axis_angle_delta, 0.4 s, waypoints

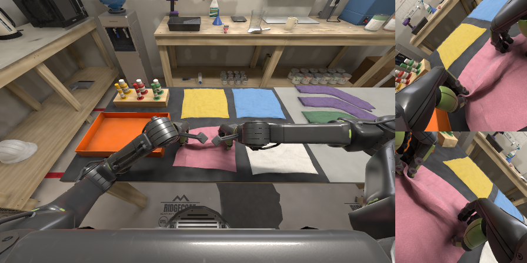R 410 -115 16, 0 2 -100, 97 24 0, 42, tips 15 17 124, 21 73 125, 4 74 125, -12 69 122, -28 90 109. L 405 56 36, 2 -1 -100, -98 18 -2, 0, tips 15 -35 124, 24 -45 124, 4 -45 125, -12 -47 122, -27 -49 109. Base. Head 0 52. Camera 97 -1 496, 61 0 -79, 0 -100 0

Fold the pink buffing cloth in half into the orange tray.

right position: 0.1 0.0 -0.2; rotation: 0.21 -0.50 -0.84 0.3; gripper: 3.7; thumb: 0.0 0.4 0.0; index: 0.0 -0.3 0.0; middle: 0.0 -0.2 0.0; ring: 0.0 0.0 0.0; little: 0.0 -0.1 0.0
left position: 0.0 0.0 0.0; rotation: 0.72 0.69 -0.09 0.6; gripper: 0.0; thumb: 0.2 -1.9 -0.7; index: -0.5 0.9 -0.4; middle: 0.1 0.5 -0.3; ring: 0.0 0.0 0.0; little: 0.0 0.0 0.0
base: 0.1 0.1 0.0
head: 0.1 0.0
